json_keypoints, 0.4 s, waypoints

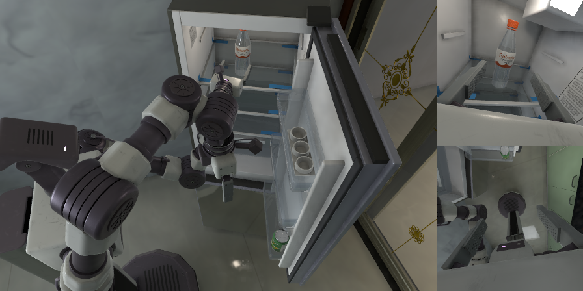R 439 -77 1414, 0 0 -100, 0 -100 0, 104. L 636 412 1357, 58 81 1, 81 -58 0, 92. Camera 354 -454 2048, 13 60 -79, 96 -27 -4
{"right": {"points": [439.3, -76.6, 1533.8, 439.0, -14.8, 1413.7, 439.0, -138.8, 1413.9]}, "left": {"points": [566.0, 314.6, 1356.3, 681.1, 380.0, 1356.8, 590.1, 444.8, 1357.3]}}

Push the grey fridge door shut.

{"right": {"points": [450.0, -89.7, 1532.5, 451.2, -45.3, 1413.4, 451.2, -129.2, 1411.7]}, "left": {"points": [559.2, 311.4, 1340.2, 675.3, 375.0, 1340.8, 585.4, 441.1, 1342.4]}}
